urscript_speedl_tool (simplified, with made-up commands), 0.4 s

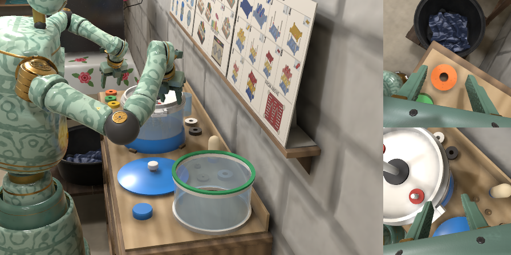R -56 629 1510, 13 88 46, 96 1 -29, 47. L -344 788 2056, -23 91 36, 84 0 54, 64. Base. Camera 848, 1 44 90, 100 -2 0

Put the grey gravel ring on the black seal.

right: speedl(in_tool([-0.087, 0.141, 0.030, -0.35, 0.08, 0.62]), a=5)
right: rq_move(132)
left: speedl(in_tool([0.000, 0.000, 0.000, 0.00, 0.00, 0.00]), a=5)
left: rq_move(106)
set_base([0.000, 0.000, 0.000])
